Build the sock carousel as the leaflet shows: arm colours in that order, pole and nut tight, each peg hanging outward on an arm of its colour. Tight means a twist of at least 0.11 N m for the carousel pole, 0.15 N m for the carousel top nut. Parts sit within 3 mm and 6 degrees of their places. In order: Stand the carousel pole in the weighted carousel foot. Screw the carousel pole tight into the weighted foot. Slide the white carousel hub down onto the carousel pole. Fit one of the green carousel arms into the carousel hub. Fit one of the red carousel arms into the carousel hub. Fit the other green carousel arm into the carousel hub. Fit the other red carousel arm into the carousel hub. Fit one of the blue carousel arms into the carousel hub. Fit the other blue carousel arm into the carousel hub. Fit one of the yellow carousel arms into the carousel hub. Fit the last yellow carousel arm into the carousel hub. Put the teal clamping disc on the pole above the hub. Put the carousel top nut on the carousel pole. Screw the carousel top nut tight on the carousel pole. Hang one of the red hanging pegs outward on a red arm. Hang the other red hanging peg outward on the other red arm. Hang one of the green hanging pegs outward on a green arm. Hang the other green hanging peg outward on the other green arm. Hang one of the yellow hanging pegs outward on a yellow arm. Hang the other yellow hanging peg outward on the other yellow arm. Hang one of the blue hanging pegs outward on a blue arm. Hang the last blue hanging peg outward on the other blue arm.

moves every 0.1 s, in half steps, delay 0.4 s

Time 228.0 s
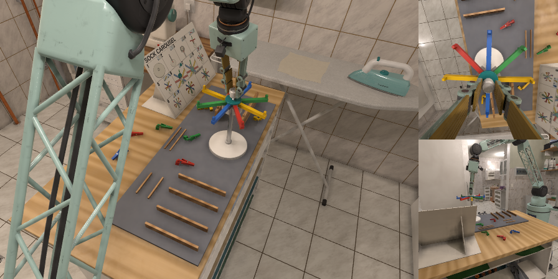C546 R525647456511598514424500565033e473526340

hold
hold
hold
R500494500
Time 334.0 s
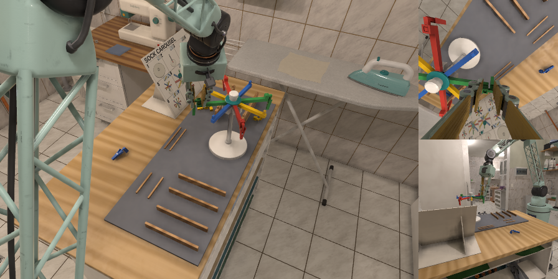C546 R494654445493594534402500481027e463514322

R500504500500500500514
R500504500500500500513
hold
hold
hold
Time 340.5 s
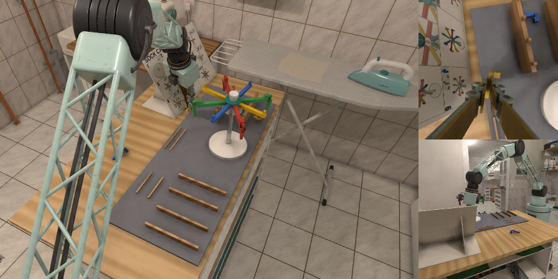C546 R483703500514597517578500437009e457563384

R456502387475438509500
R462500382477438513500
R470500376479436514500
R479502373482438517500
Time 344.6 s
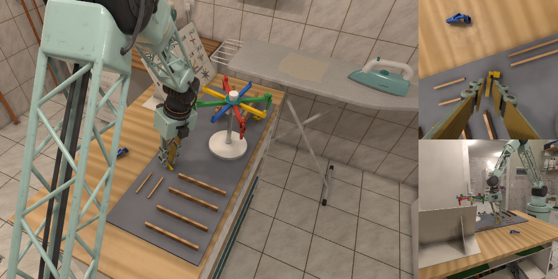C546 R467708427482598498577515562022e464535356

R490498513471552482500
R491500511470552480500
R490500513473554476500
R492500514474554472500
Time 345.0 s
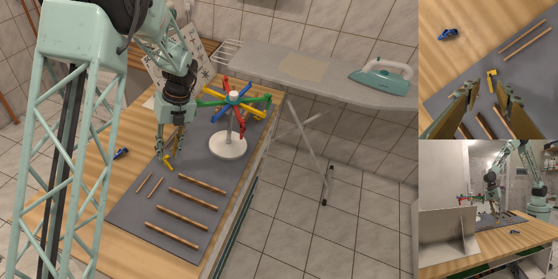C546 R467702429483598488591520536043e462536357

R490500513474554468500
R490502513475552463500
R490498513479552458500
R490498513481552455500
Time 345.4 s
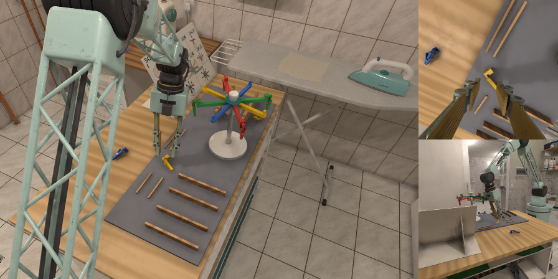C546 R465701432491596472599506488043e458543366

R491500511483548454500
R491502511484546452500
R490500513488546450500
R491498511490544447500
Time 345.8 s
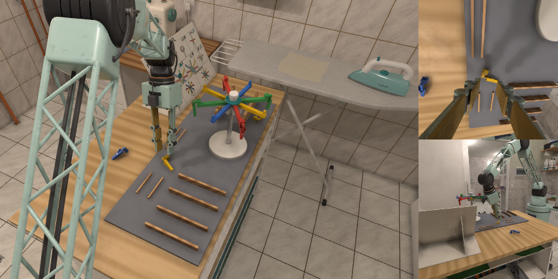C546 R463700435503591458583475451043e451552375

R491500511493542444500
R491502511494540442500
R491498511498538440500
R494500511501538440500
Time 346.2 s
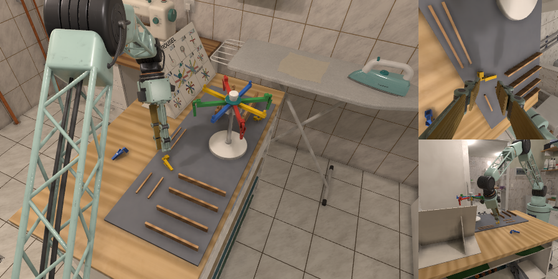C546 R462700437516583446547446430043e444562385

R493500509504536440500
R491500511504534440500
R490498510505530438500
R494500511508528438500
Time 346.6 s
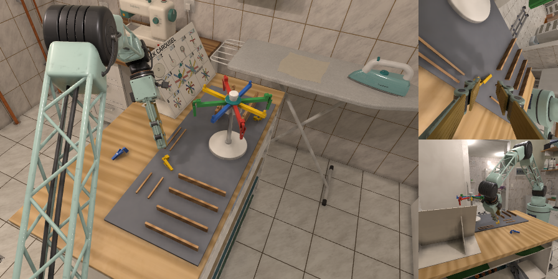C546 R460699440531572438497435424043e436573393

R494502508509526439500
R493510509510524445500
R492536507507516458500
R498562503505508471500
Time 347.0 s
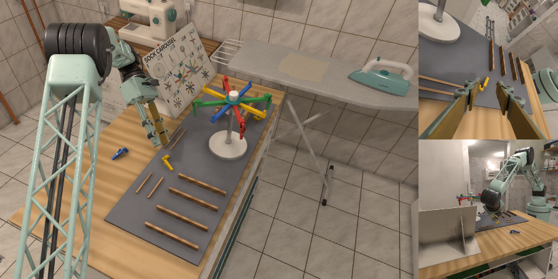C546 R458699442542560432456448427043e429585399

R497554500501504483500
hold
R500502500
hold
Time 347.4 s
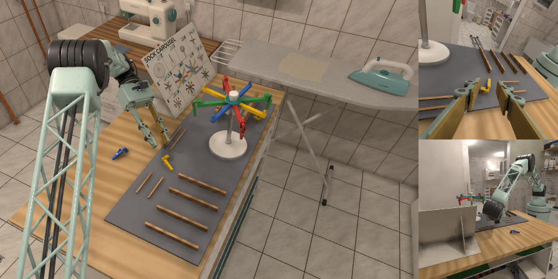C546 R457703444551548428427479435043e424598405

hold
hold
R509510485
R519518472
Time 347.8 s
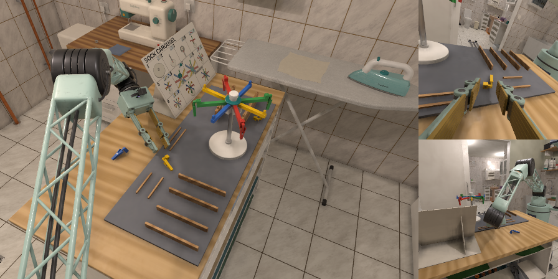C546 R457708444552545427425483436043e422605408

R522518469
R516516477
R510508487500498503500
hold
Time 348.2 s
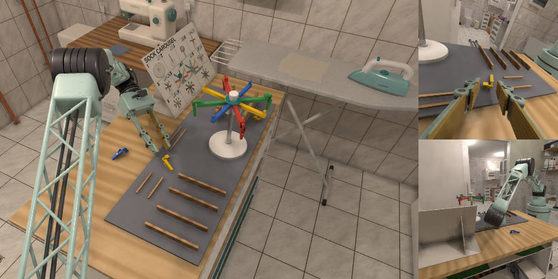C546 R457709443552545428426483436043e423604407

hold
hold
R500500500500502500460
R500500500500500500460
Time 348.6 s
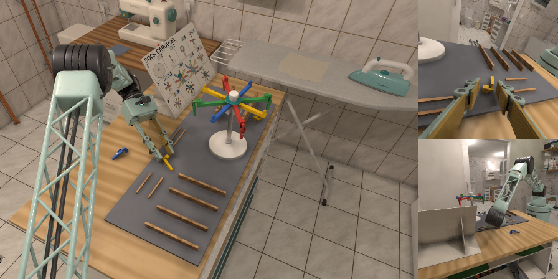C546 R461712438553545428426482435043e424601407

R500500500500500500460
R498500499501500498467
R500500500
hold
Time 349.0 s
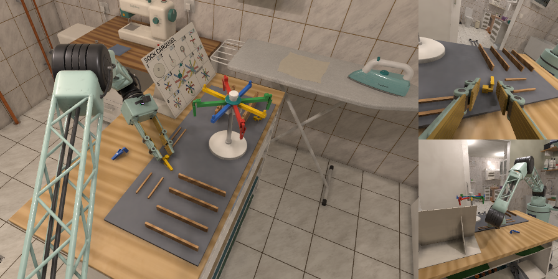C546 R461712438552545428426482435039e425601406

hold
hold
R507460498499498504500
R515420491499494512500
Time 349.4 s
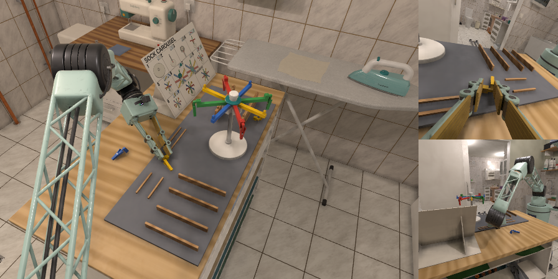C546 R461712438553545428426483435027e424601406

R524406478503488522500
R533414470501484528500
R537416463500486533500
R538416461499488537500
R540412458498488542500
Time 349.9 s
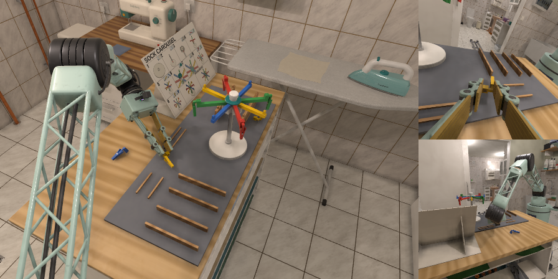C546 R463704437553546429428480433027e425593403

R547408458497488546500
R556402457496488550500
R569402463496488555500
R582406470497486556500
